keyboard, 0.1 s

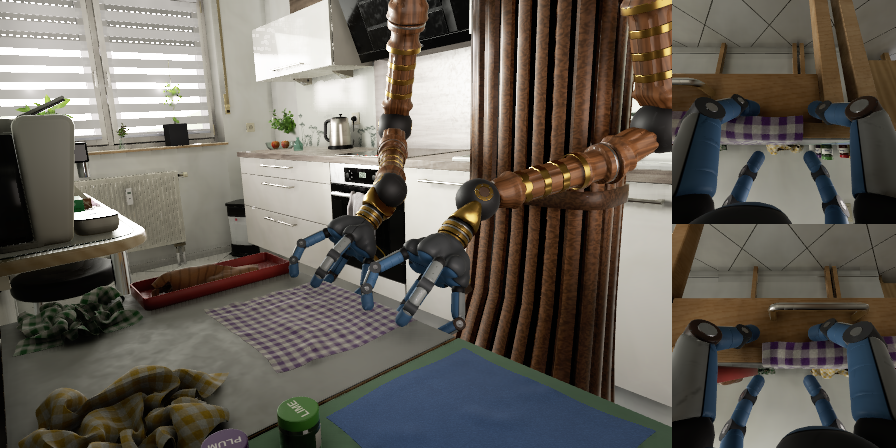R -58 343 933, -62 64 -45, 6 -54 -84, 98, tips 0 -59 178, 59 0 178, 0 58 178, -58 0 178. L 89 342 736, -61 65 -46, 79 54 -29, 97, tips 0 59 179, 58 0 178, 0 -58 178, -59 0 178. Base. Camera 1100, -1 22 98, 100 5 0

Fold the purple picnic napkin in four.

R> d2 r1 w1 x7 thumb 0 4 -1 index -7 0 -1 middle 0 -7 -1 ring 7 0 -2 L> d1 r2 w1 x7 thumb 0 -6 -1 index -6 0 0 middle 0 7 0 ring 6 0 0
